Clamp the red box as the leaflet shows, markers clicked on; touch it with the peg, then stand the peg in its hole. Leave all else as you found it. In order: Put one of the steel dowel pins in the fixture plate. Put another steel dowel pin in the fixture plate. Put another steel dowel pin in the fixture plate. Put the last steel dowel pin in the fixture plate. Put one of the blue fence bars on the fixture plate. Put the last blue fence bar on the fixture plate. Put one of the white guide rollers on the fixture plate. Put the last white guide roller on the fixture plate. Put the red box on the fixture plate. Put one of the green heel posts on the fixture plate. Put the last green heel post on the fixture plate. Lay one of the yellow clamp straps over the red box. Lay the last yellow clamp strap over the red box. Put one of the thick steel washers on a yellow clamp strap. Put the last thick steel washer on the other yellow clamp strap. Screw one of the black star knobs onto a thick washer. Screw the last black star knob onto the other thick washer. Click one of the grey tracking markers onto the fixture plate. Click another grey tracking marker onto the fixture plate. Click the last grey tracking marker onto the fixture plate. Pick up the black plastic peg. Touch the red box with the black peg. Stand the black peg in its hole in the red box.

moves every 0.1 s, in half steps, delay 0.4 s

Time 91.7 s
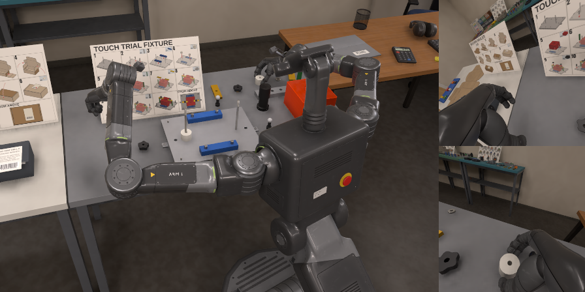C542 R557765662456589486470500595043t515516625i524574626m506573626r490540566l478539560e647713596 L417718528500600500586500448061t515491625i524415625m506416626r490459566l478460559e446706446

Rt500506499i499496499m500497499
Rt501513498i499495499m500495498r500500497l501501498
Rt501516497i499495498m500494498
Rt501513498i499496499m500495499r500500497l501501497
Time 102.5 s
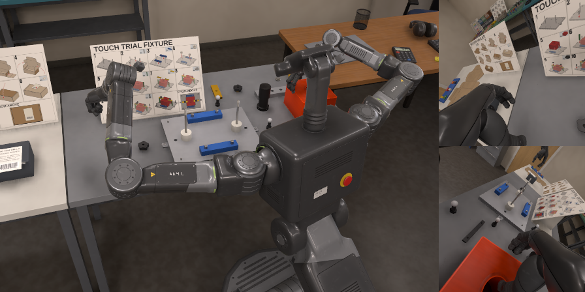C542 R592743609500600500405500469057t515511624i524584626m506582626r490541566l479539560e677708578 L417718528500600500586500448061t515491625i524415625m506416626r490459566l478460559e446706446

Rt500504500i500495500m500500499
Rt500500501i500499500m500499499
R504500498t501513498i499494499m500493498r500500499l500500499
Rt502525495i498488498m500486497r500500497l501500497
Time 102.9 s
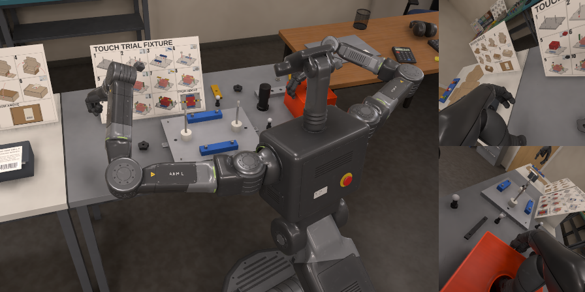C542 R592748609500600500405500469048t515515624i524578626m507577626r490541566l479539560e678709578 L417718528500600500586500448061t515491625i524415625m506416626r490459566l478460559e446706446

Rt503534490i498482496m499482495
Rr500500497l501500497
Rt503534490i498481496m499481494r500500497l500500498
Rl500500498
Rr499500497l500500498
hold
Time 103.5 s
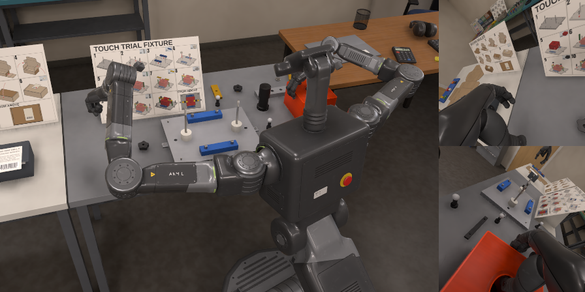C542 R592748609500600500405500469044t515518624i524576625m506577625r490540563l479539557e678709578 L417718528500600500586500448061t515491625i524415625m506416626r490459566l478460559e446706446

R502482499i499481496r500501497l500501498
R502456499
R500416500e492478508
R499384498t503535489i498482496m499482495r500501498l500501498e485468511
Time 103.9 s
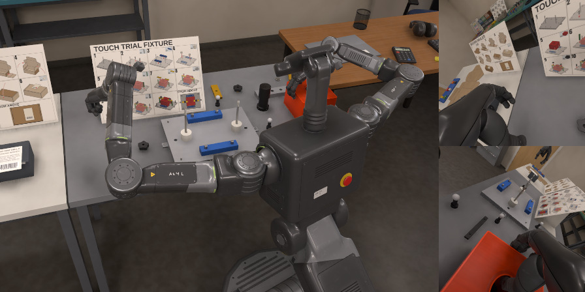C542 R592748609500600500405500469044t514518624i523576625m506576625r490540560l479539554e678709578 L417718528500600500586500448061t515491625i524415625m506416626r490459566l478460559e446706446

R498362496500500500500
R498358496
R499360498m500483495r499501499l500501499
R499360498e457448521
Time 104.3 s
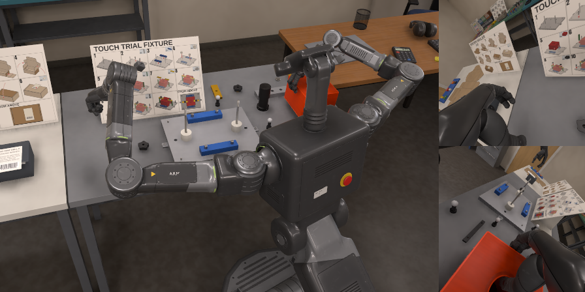C542 R592735609499600500405499469044t515517625i524576625m506575625r490541557l479541552e677706579 L417718528500600499586500448061t515491625i524415625m506416626r490459566l478460559e446706446

R496360495501502497500e453440518
R490360493501506497500e446434517
R464386483501518497500e447442514
R424424470501538497500e452448510
